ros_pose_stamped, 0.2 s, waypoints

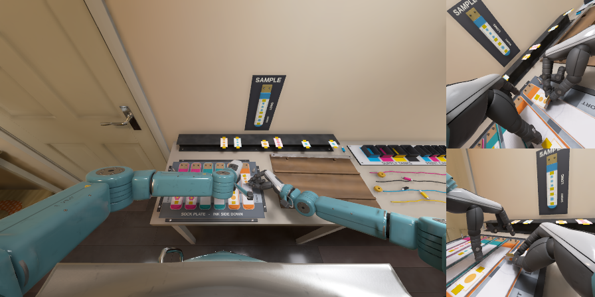R 417 -122 33, 11 80 -59, 97 5 26, 0, tips 15 39 124, 17 49 124, 7 45 63. L 433 -59 54, 14 -10 -99, -95 26 -16, 62, tips 15 7 124, 15 -98 126, 7 -43 74. Base. Head 0 50. Camera 111 0 629, 64 0 -77, 0 -100 0
right_pose: {position: {x: 0.4173, y: -0.1219, z: 0.0335}, orientation: {x: -0.571, y: -0.686, z: -0.383, w: 0.237}}
right_gripper: {position: 0.0000}
right_thumb: {thumb_x: 0.0146, thumb_y: 0.0391, thumb_z: 0.1236}
right_index: {index_x: 0.0170, index_y: 0.0492, index_z: 0.1244}
right_middle: {middle_x: 0.0065, middle_y: 0.0449, middle_z: 0.0630}
left_pose: {position: {x: 0.4333, y: -0.0589, z: 0.0538}, orientation: {x: -0.601, y: 0.795, z: -0.082, w: 0.026}}
left_gripper: {position: 0.0624}
left_thumb: {thumb_x: 0.0151, thumb_y: 0.0070, thumb_z: 0.1243}
left_index: {index_x: 0.0152, index_y: -0.0978, index_z: 0.1261}
left_middle: {middle_x: 0.0066, middle_y: -0.0431, middle_z: 0.0742}
base: {forward: 0.0000, left: 0.0000, turn_left: 0.000}
head: {pan: 0.001, tilt: 0.872}

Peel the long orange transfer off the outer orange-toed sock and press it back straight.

right_pose: {position: {x: 0.4174, y: -0.1218, z: 0.0333}, orientation: {x: -0.571, y: -0.686, z: -0.383, w: 0.237}}
right_thumb: {thumb_x: 0.0149, thumb_y: 0.0517, thumb_z: 0.1189}
right_index: {index_x: 0.0191, index_y: 0.0377, index_z: 0.1195}
right_middle: {middle_x: 0.0065, middle_y: 0.0450, middle_z: 0.0628}
left_pose: {position: {x: 0.4354, y: -0.0527, z: 0.0549}, orientation: {x: -0.540, y: 0.832, z: -0.126, w: 0.037}}
left_gripper: {position: 0.0623}
left_thumb: {thumb_x: 0.0150, thumb_y: 0.0063, thumb_z: 0.1243}
left_index: {index_x: 0.0150, index_y: -0.0997, index_z: 0.1257}
left_middle: {middle_x: 0.0066, middle_y: -0.0431, middle_z: 0.0743}
head: {pan: 0.000, tilt: 0.871}
